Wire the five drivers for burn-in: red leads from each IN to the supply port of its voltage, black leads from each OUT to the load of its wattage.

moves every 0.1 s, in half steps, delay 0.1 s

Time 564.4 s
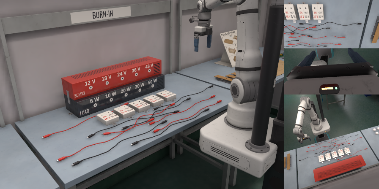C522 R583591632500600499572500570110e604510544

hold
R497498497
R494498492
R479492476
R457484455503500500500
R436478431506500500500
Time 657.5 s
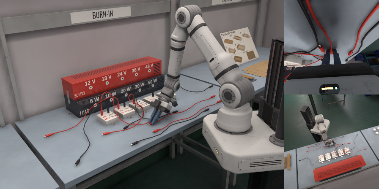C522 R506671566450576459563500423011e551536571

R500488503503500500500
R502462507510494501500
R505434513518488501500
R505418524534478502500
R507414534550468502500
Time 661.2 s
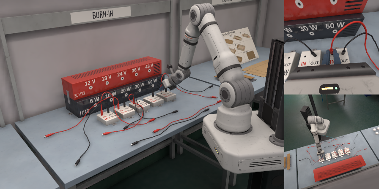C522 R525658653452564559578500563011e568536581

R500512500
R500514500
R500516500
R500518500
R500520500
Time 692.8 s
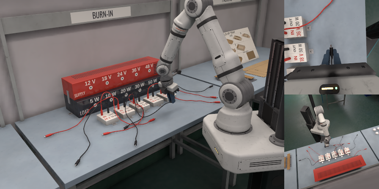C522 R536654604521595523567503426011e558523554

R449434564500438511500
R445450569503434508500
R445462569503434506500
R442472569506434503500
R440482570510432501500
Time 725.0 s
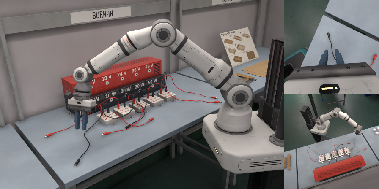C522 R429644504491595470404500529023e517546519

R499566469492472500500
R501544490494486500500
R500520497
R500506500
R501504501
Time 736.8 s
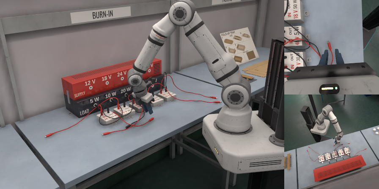C522 R504657572528593525566500425027e539528538

R507438493499496499500
R511436488490474499500
R511444488479452499500
R511452491476440500500
R510458493477438498500
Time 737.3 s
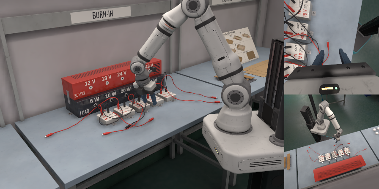C522 R506642570523595521582493444050e551520534

R510462493479438499500
R510462495480436501500
R511462500483436503500
R511462500485436505500
R511462500486434506500
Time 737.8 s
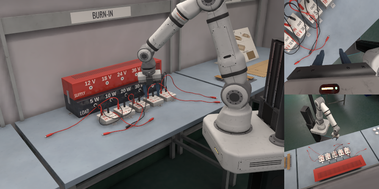C522 R509631569510599513599489502050e566514531

R511460500490434507500
R514456499495434509500
R516454501496438510500
R514456502497458509500
R513464501500478506500
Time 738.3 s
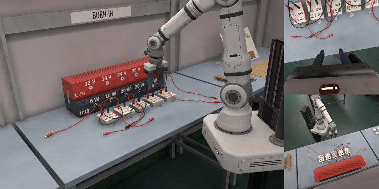C522 R513620569496600508581499558050e581510525

R507478498501490501500
R503488500
hold
R501498501
hold
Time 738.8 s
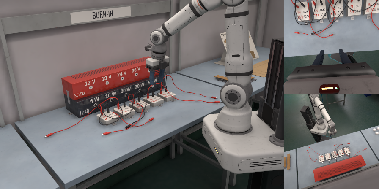C522 R514615569494599508577500563050e586509523

hold
hold
R496506502500500500473
R493516502500504500500
R483536503501522496500
R475554507504540490500
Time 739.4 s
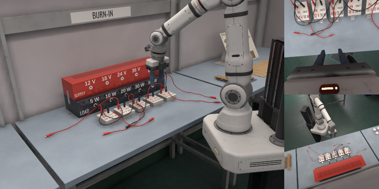C522 R513617569494600508578500562039e585509523

R472560507507554490500
R475558507510562493500
R480556506514566494500
R480554506517566497500
R483554506518564501500
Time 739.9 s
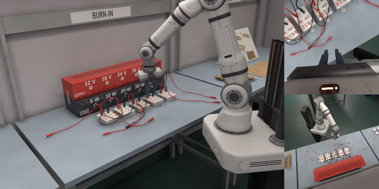C522 R507632571508599515598489516023e566514531

R487554505521564503500
R492556506523564505500
R492560506521562506500
R496564507520554505500
R500560506516542504500
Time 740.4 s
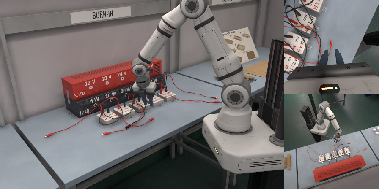C522 R504648572519595526589494456023e549521535

R503540503509524503500
R501520501504508501500
R501508501
R500504500
hold
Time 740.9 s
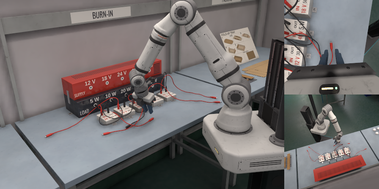C522 R504657573523593530579500438023e540527537

hold
R506520508
R513540518
R515548522
R513544518
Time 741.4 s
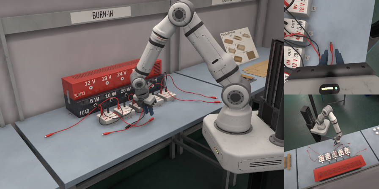C522 R505662575523593530579500438023e538529539

R509536511
R505528507
R503520503
R500514500
hold
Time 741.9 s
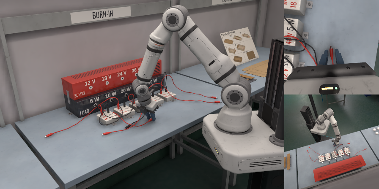C522 R507671578523593530579500438023e533534543

R500504500500500500477
hold
hold
hold
hold
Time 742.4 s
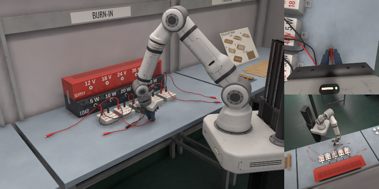C522 R508672578524593530579500438012e533535543

hold
hold
hold
R497498503
R497486506
R496454510497494503500
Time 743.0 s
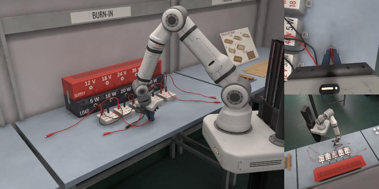C522 R507671578523593530579500438011e533535543

R491422519496484504500
R483404536493470507500
R474398555492456509500
R466410569493448507500
R461426578495444506500
